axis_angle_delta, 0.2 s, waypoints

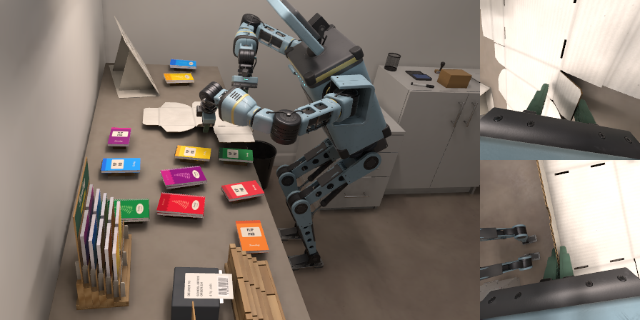R 410 -66 55, 4 42 -90, 100 0 5, 3. L 603 130 49, 1 -49 -87, -2 87 -49, 44. Base. Camera 807 1685 882, -19 -82 -53, -98 17 10

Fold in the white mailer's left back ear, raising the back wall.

right position: 0.0 0.4 -1.3; rotation: -0.86 0.49 0.14 5.5; gripper: 0.0
left position: 0.0 0.4 0.4; rotation: -0.09 -0.50 -0.86 0.6; gripper: 0.0
base: 0.0 0.0 0.0
